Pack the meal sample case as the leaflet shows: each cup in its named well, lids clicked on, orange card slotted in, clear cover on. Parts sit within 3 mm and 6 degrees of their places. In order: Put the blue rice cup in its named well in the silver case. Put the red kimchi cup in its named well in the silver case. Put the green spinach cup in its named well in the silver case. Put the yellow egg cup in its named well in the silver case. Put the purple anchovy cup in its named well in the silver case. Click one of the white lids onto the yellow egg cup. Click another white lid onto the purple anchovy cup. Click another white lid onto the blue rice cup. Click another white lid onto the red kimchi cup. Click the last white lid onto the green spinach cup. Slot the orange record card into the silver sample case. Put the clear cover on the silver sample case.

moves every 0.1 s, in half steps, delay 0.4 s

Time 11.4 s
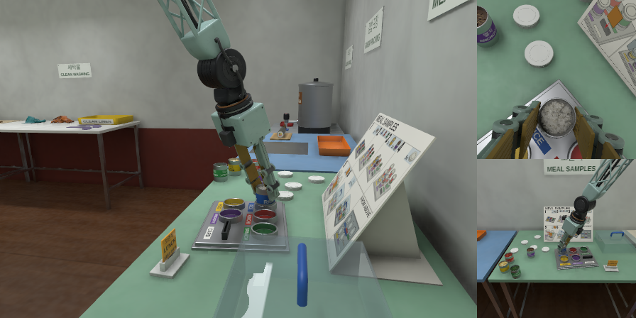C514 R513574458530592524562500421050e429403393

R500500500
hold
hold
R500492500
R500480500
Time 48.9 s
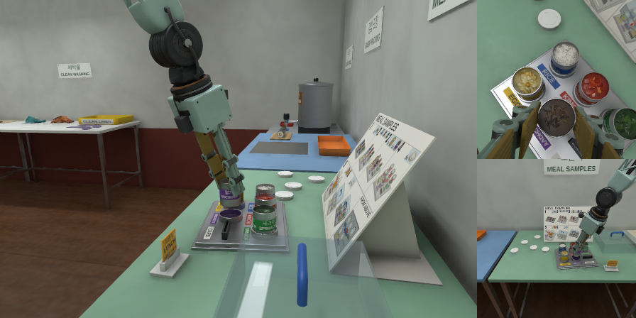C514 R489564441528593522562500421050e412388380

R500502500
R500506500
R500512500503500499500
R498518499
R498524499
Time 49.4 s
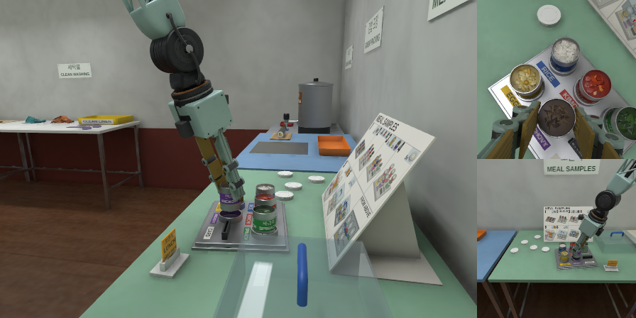C514 R489566440528593522562500421050e413389381

R500526500
R500520500
R500512500
R498506499
hold
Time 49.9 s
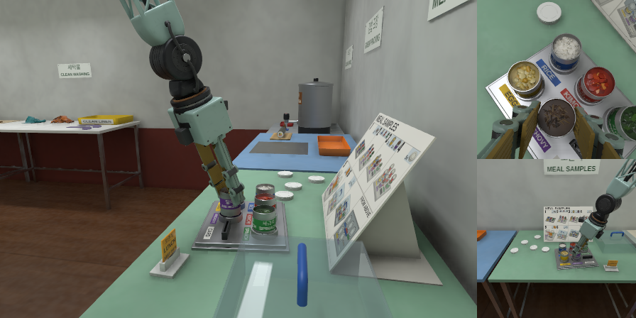C514 R489570440529593523562500421050e416391383

hold
R500502500500500500510
hold
hold
hold
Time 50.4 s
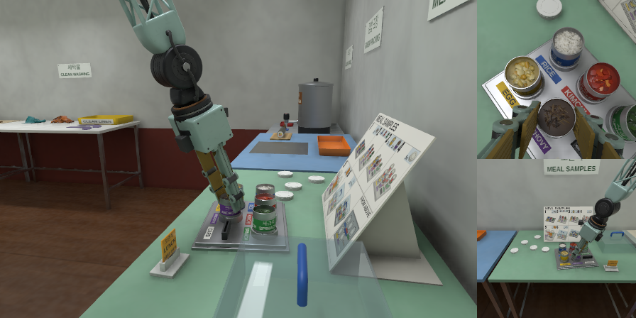C514 R489574440529593523562500421050e418393384

R500492500
R502480501
R502460501
R501438503
R506432513
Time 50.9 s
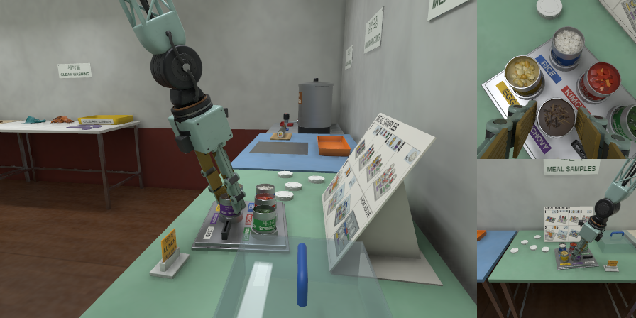C514 R489574440529593523562500421061e418393385

R515446532
R526472555500498500515
R537494575500496500500
R543510588501494498500
R546514593
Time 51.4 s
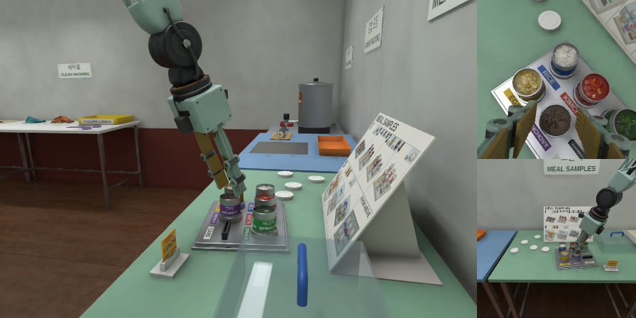C514 R489561442529593523562500421061e410388379

R544512592503496497500
R544514592503494497500
R546514593505494497500
R545512594505494497500
R545512594506494496500
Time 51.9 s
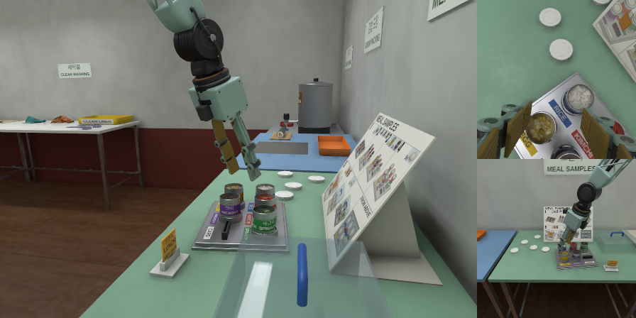C514 R499559462528593523564500423076e415394389

R545514594506496496500
R544514592506496496500
R544514592506494496500
R546514593506494496500
R548514593506496496500
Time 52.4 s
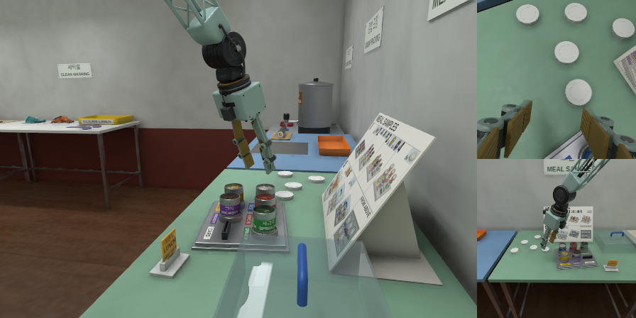C514 R510562485527593524568500426076e425406404

R546514593506496496500
R544512592506494496500
R546514593506494496500
R548516593506494496500
R543518588
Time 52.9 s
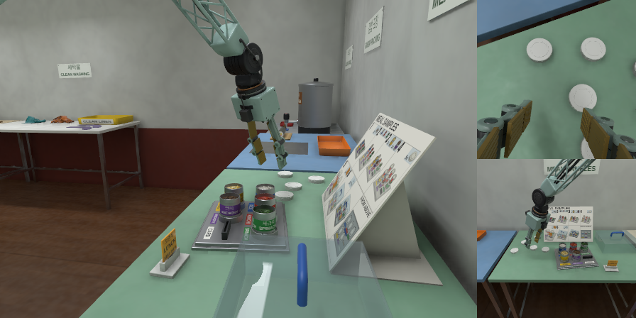C514 R524566512526593526571500429076e433422419

R537522575506496496500
R526524555
R515522532
R506512514
R503506505
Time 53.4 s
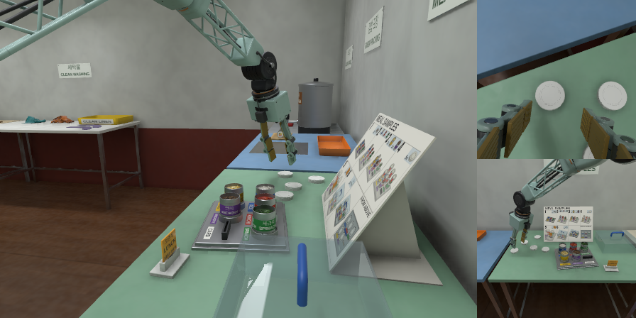C514 R535570537525593528574500432076e442443434

hold
hold
R500508500
R500522500
R502540501
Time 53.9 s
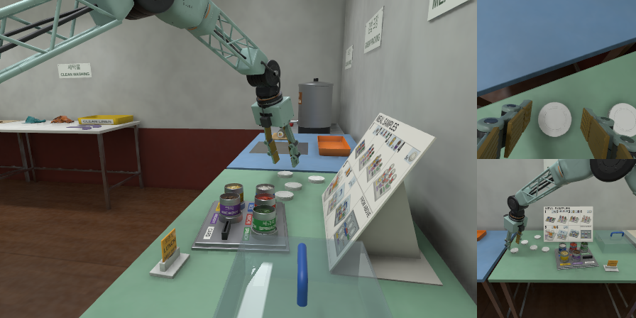C514 R539574545526592529575500433076e444452438

R502548501
R500538500
R498522499
R498510499
hold
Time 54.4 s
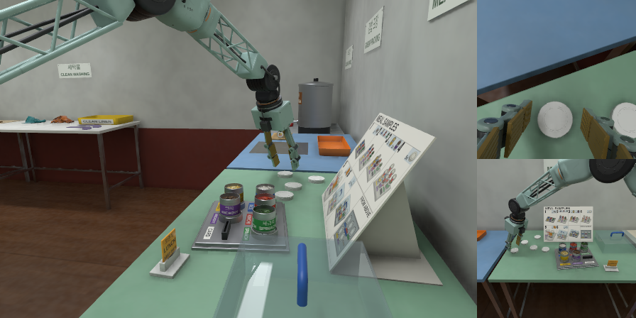C514 R539579545527592530575500433076e445454439

hold
R502498501501498498460
R502500501501498498460
R500500500500500500460
R498500499500502500460
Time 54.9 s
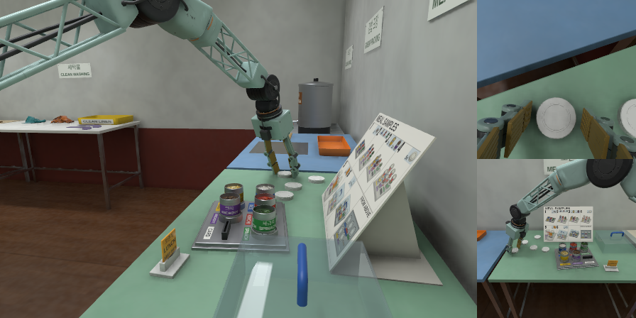C514 R539585545527591530575500433076e446456440

R500500500500500500460
R500500500500500500490
R501500498500500500490
R500500500500500500490
hold
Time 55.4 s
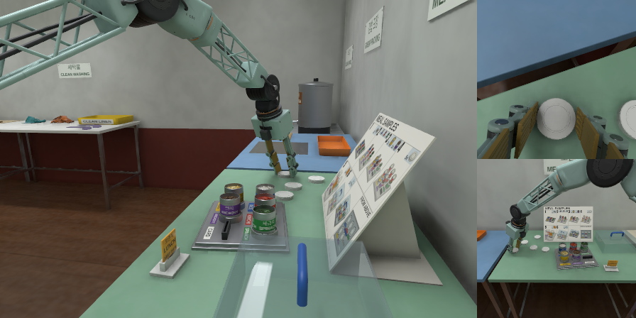C514 R539585546527591531575500434058e446456440

hold
hold
hold
hold
R497488495
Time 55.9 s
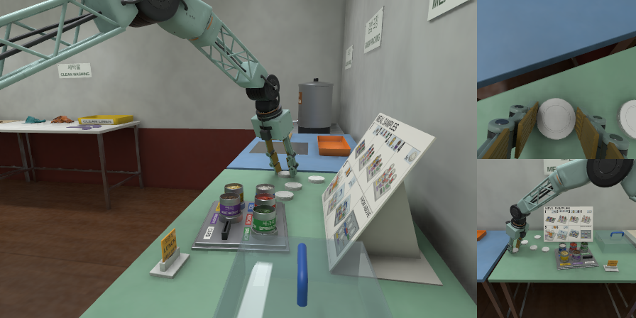C514 R539585545527591531575500434057e446456440

R493476489
R482464471
R472464451499502502500
R458466428499504502500
R452472415
R449478412497502503500
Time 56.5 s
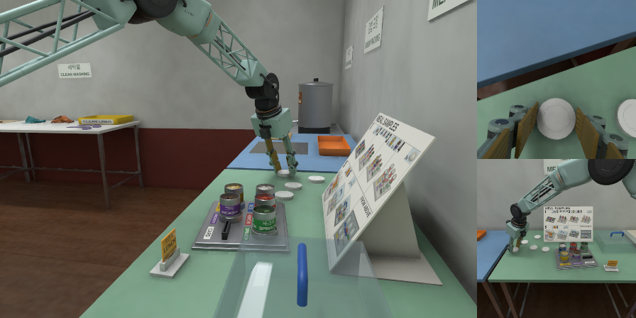C514 R539583545528591531575500434057e445453439

R447478409494504504500
R449478410494504504500
R449478410494504504500
R449478410
R449478410494504504500
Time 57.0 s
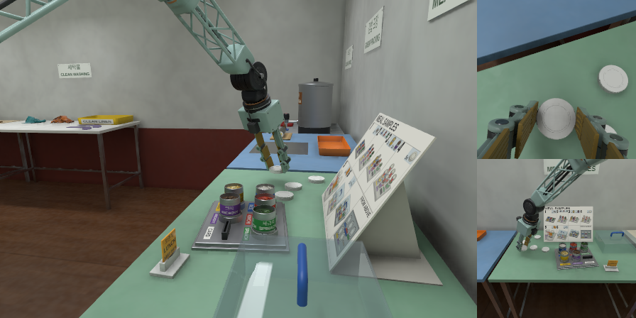C514 R528574525530590532573500432057e437431426

R449478410
R449478410497504503500
R449478410
R449478410496504505500
R449478410494504504500
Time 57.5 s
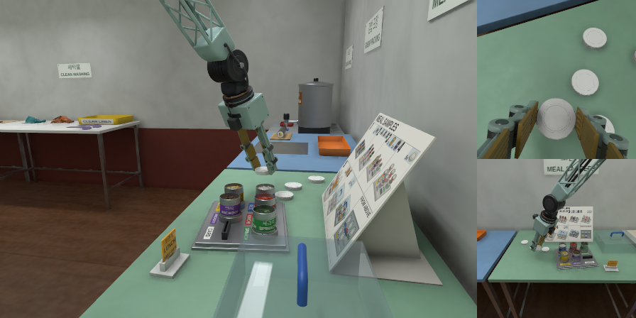C514 R514568500531590531571500430057e427412411

R449480412
R456488423495502503500
R464498436497504503500
R477508459
R490510480
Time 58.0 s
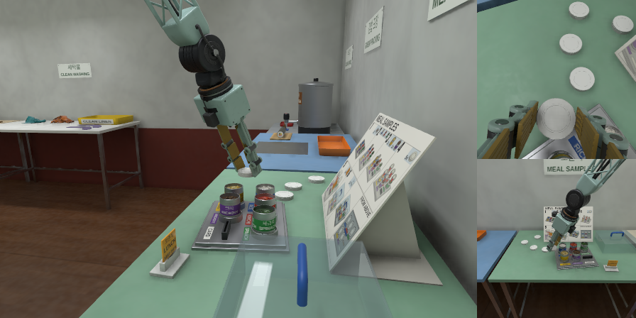C514 R500562475531590530569500427057e417397396

R496510492
hold
hold
hold
R500506500499500502500
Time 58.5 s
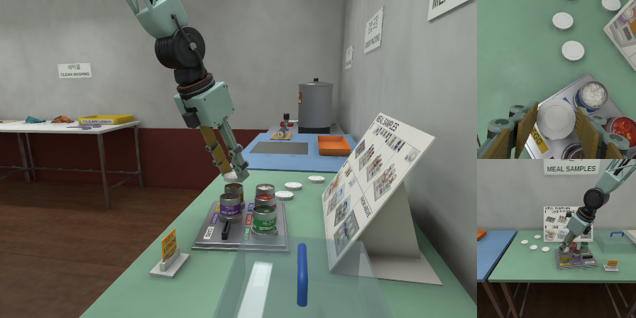C514 R491561460531590529567500426057e411391388

R500512500
R501520503
R500522500
R500522500
R498520499
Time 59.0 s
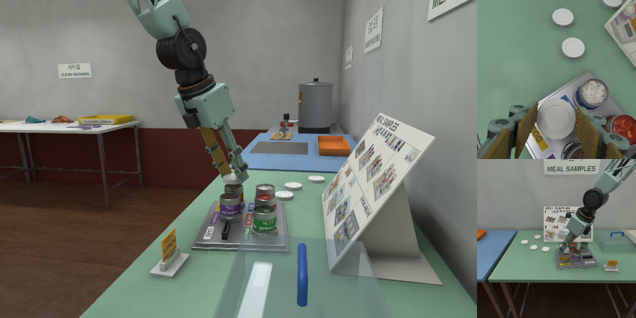C514 R491562460530591528567500426057e412392388

R500516500
R500514500
R500514500
hold
hold
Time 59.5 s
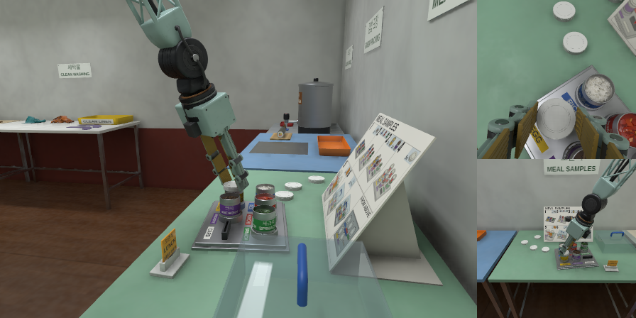C514 R491567460530591528567500426058e415394391

R500508500497500501510
R500502500497500501509
R500500500
R502494501
R501484503
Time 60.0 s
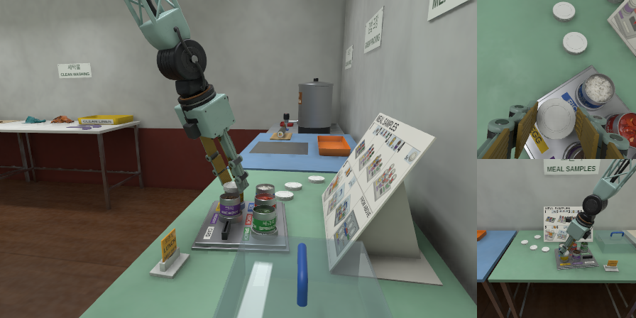C514 R491568460531591528567500426057e415394391

R503474503
R513466513
R529470526500500500509
R548486547
R562504562
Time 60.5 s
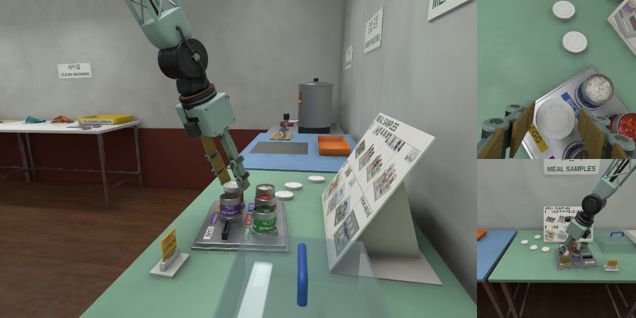C514 R491567460530591527567500426067e414394390

R572516570500500500500
R574516570
R573516572503498499500
R573518572
R576518571503500497500
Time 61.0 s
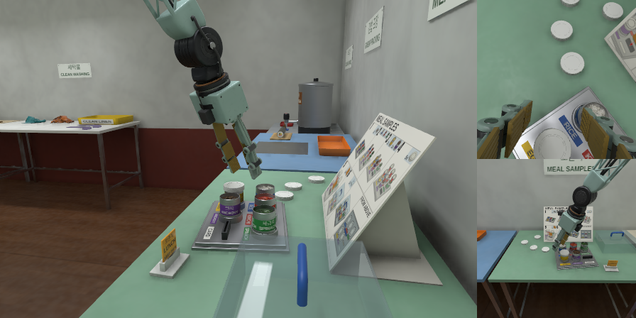C514 R501561470530592527567500426076e417396393

R575518573
R575518573
R573520572
R564522563503500497500
R553526551
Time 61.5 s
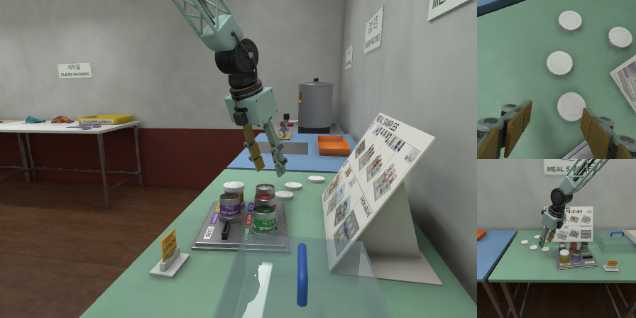C514 R519565487528593526568500427076e431411406

R536524533
R517520518
R506510506
hold
hold
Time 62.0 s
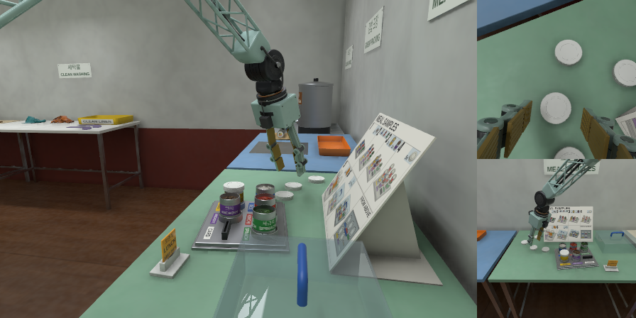C514 R539571507527593525568500427076e443429418

hold
R500510500
R500522500
R500538500
R500546500
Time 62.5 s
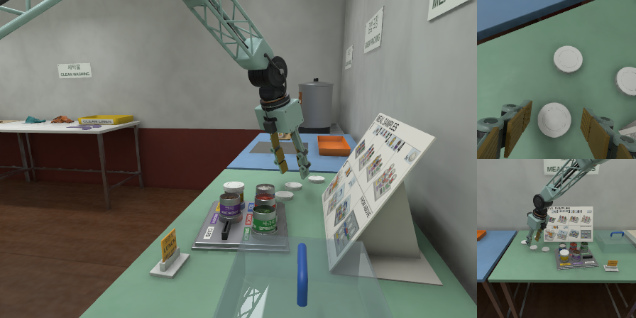C514 R541574509528592527568500427076e445432420

R499540502
R500526500
hold
hold
hold
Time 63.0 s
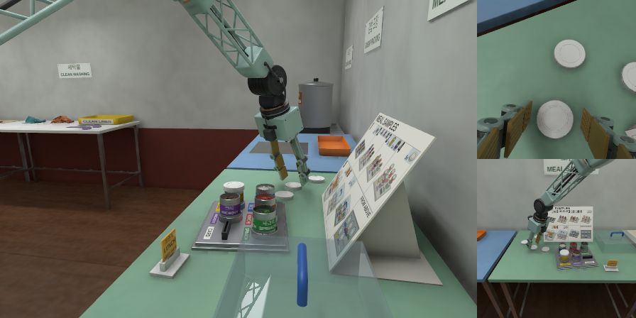C514 R541581509528592527568500427076e446435421

R500500500500498500460
R500502500500498500460
R500502500500500500460
R500500500500500500460
R500498500500500500460
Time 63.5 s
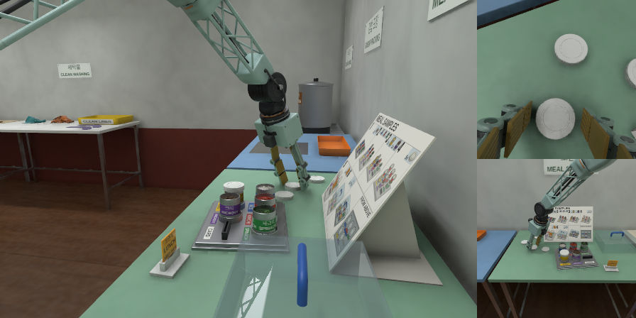C514 R541585509529592527568500427076e447437422

R500500500500500500490
R500500500500500500490
R500500500500500500490
hold
hold
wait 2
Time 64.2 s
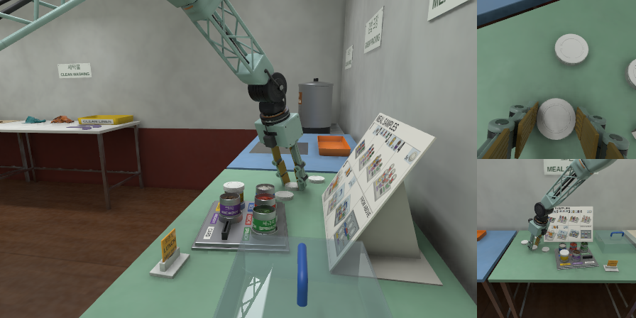C514 R541585509528592527568500427057e447437422

R496490499
R492478493
R479464481500502500500
R467460466
R451460450
R440464439497502501500
R433466434497504503500
R433468434
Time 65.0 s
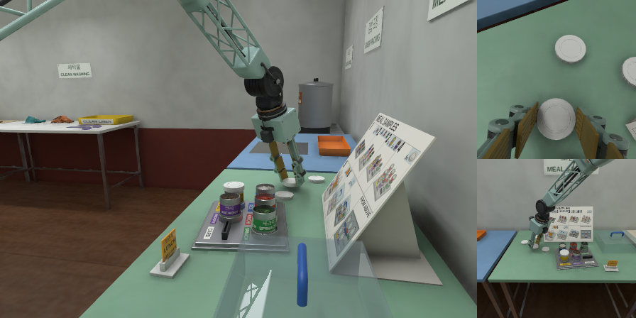C514 R538579506529592527568500426057e445432420

R434470432496502505500
R434470432496502505500
R433468434497504503500
R433470434
R433468434
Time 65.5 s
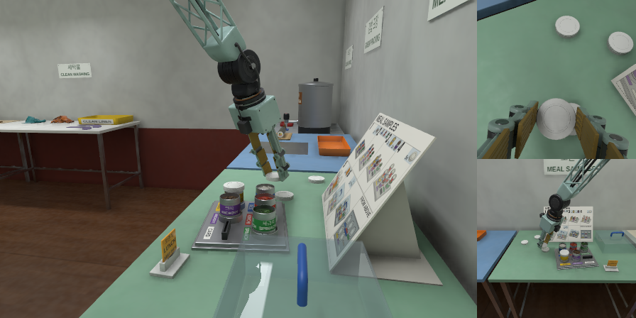C514 R521570489531591528566500425057e433414409

R435470433496502505500
R441476428496504505500
R447484422
R460492416497502503500
R470498410497504503500
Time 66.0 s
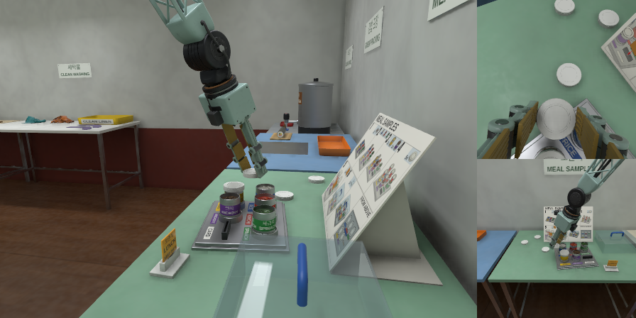C514 R503561471532591527565500424057e419398395

R478510419
R481518435
R490520459497502503500
R497516478
hold
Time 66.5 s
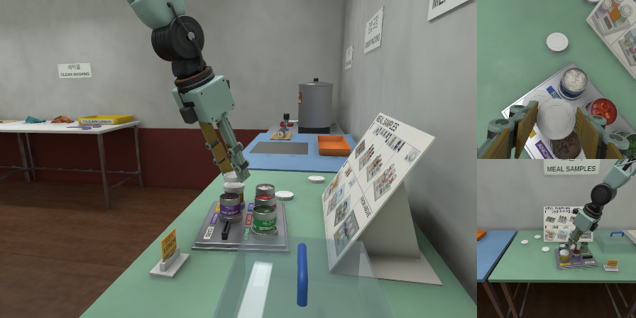C514 R491558448532591526562501422057e409388381

R503504497
hold
hold
R498506499
R498512499
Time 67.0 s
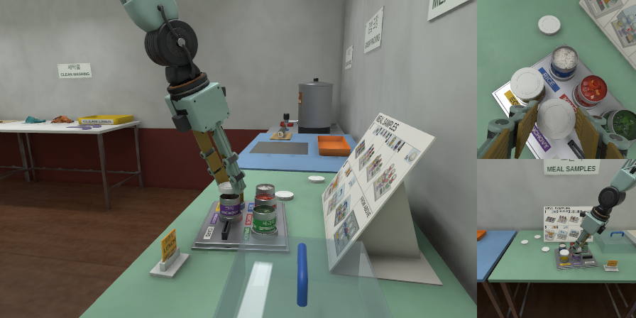C514 R489561441531592525562501421057e410387378

R500520500
R500522500498500499500
R500524500
R500520500
R500516500
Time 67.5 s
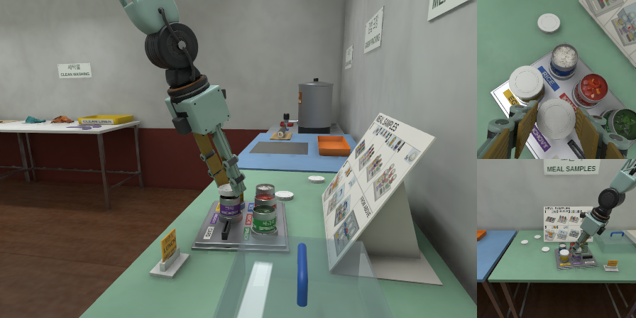C514 R489563440531592525562501421057e411388379

R498514499
hold
hold
R500508500499500502510
R500502500499500502509
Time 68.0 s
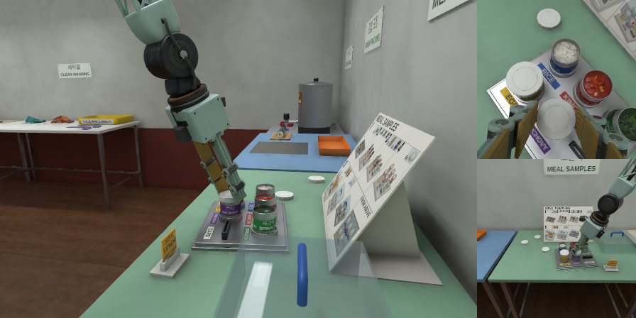C514 R489568441532592525562500421057e414390382

R500500500
R500496500
R502486501
R504476506
R517468520
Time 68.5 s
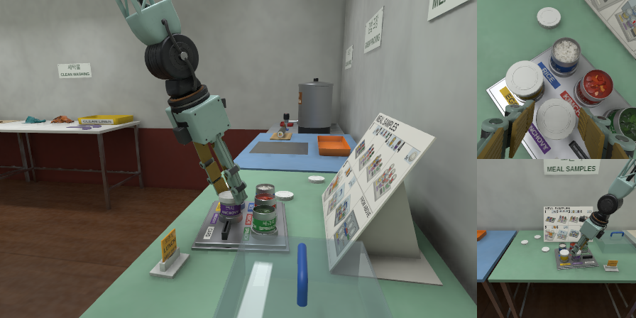C514 R489568441531592524562500421068e414390382

R536468539500498500508
R553478557
R565488571
R571500580501498498500
R571504580
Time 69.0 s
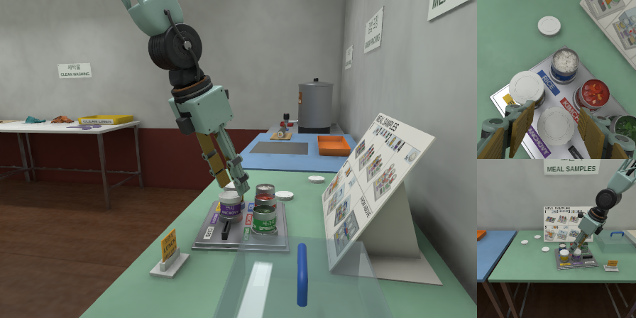C514 R492562444531592524562500421067e412389380

R569514579503498497500
R568524577503496497500
R568532577
R566536574
R559540565504498495500
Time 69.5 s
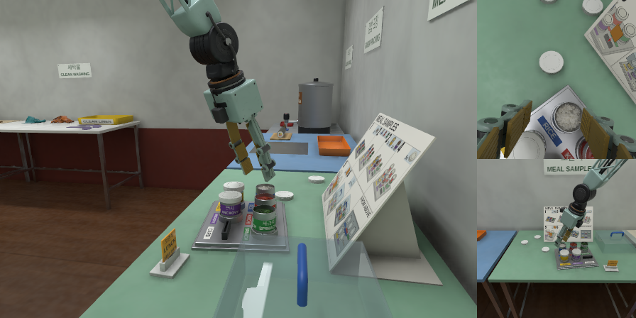C514 R508560462529593524563500422076e420396390

R549540556
R531534535
R517526518
R504512506
R499504502503498497500
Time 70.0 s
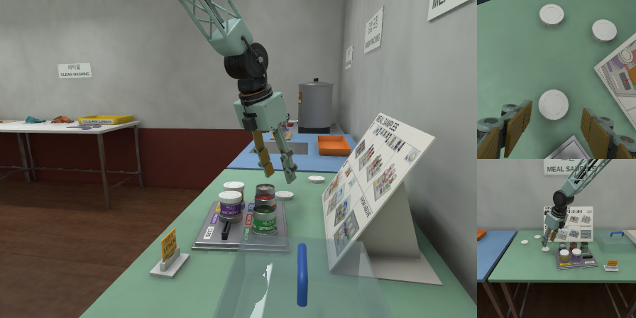C514 R527570483529593524565500424076e434412404

hold
hold
R500510500
R500520500
R500538500
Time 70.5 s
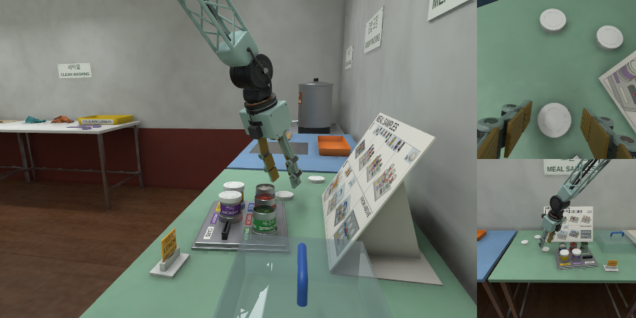C514 R530574487530592525565500424076e438418408

R500546500
R500540500
R500522500
R500508500
hold
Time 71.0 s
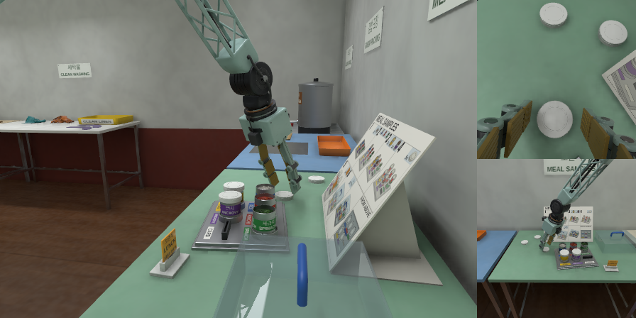C514 R530580487530592526566500425076e440420409

hold
R500500500500500500460
R500502500500500500460
R500500500500500500460
R500500500500500500460
R500500500500500500490
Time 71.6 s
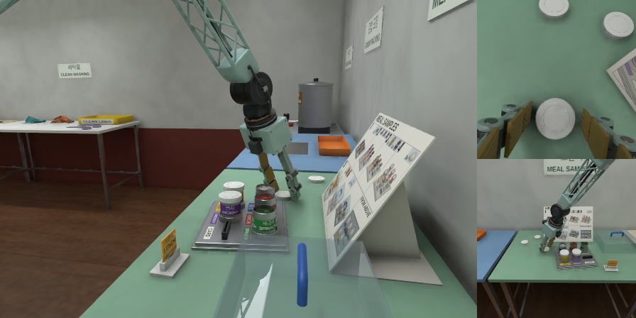C514 R530585487530592526566500424076e442423411

R500500500500500500490
R500500500500500500490
hold
hold
hold
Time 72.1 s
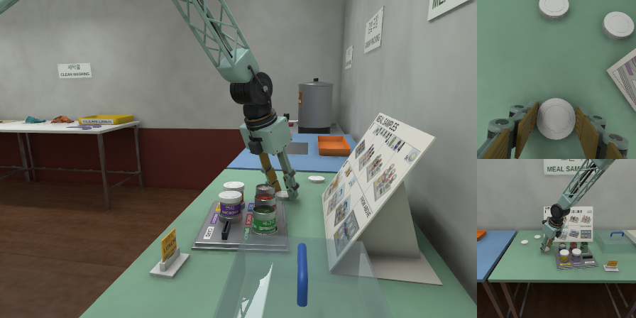C514 R530585487530592526566500425057e442423411

hold
R500486500
R497468497
R490444484499502502500
R484430472
R471424453499502502500
R463430438500504500500
R456442427499504502500
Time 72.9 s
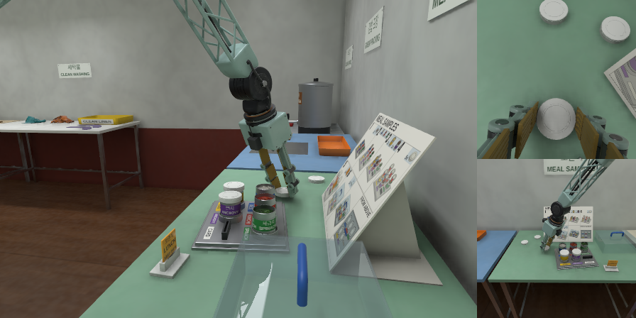C514 R530580486530592526565500424057e441421410

R454456422497504503500
R457476425497504503500
R461494433497504503500
R475508454
R486514477
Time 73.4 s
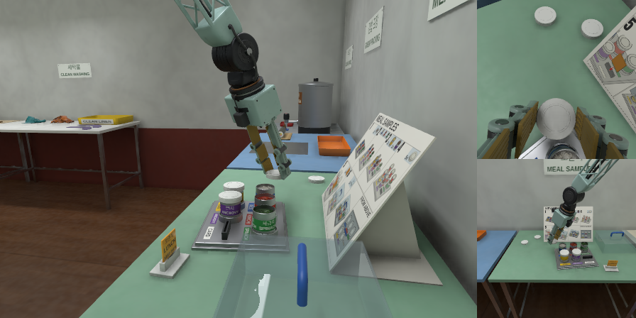C514 R521562471532591527563500422057e429404397

R496510492
hold
R500500500
hold
hold
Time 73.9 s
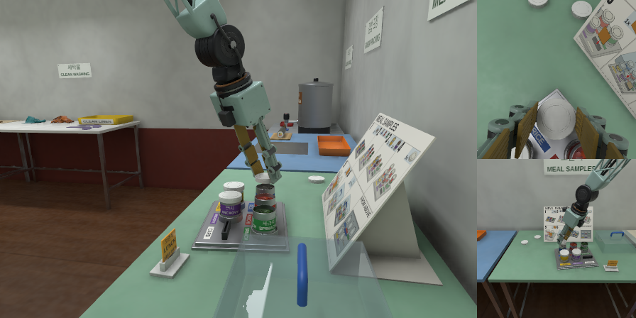C514 R513562458531592525562500421057e423397388

hold
R500506500
R500512500
R500520500
R498522499499500497500
R500524500
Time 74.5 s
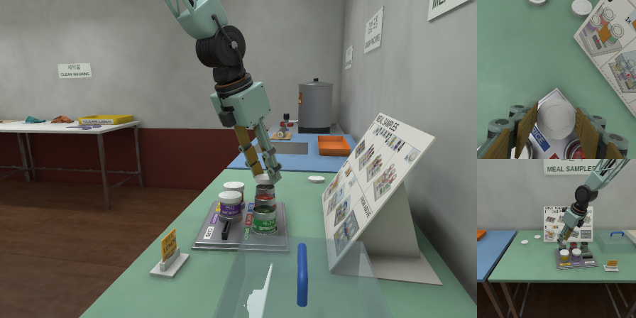C514 R513562458531592525561500421057e423397388

R500520500
R502518501
R500514500
R500514500
hold
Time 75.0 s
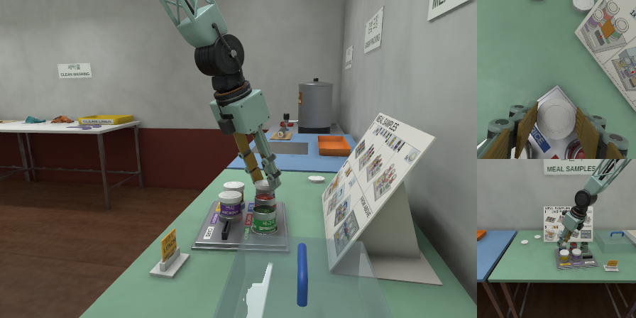C514 R513566458532592524562499421057e425399391

hold
R500508500499500502510
R500502500499500502509
R500500500
hold
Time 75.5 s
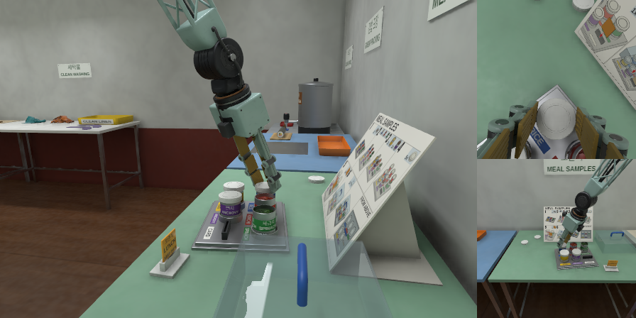C514 R513568458533591524561499421057e426400391

R501486503
R506476506
R518470523
R531476541500500500509
R547492562500498500500
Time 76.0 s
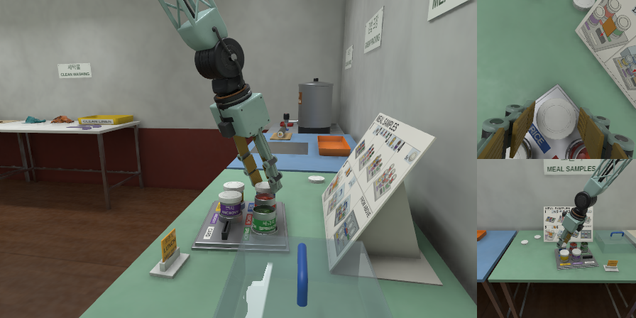C514 R513568458532592524562499421067e426400391

R560504576
R565514584501496498500
R565512586
R563512584503498497500
R565514584505496497500
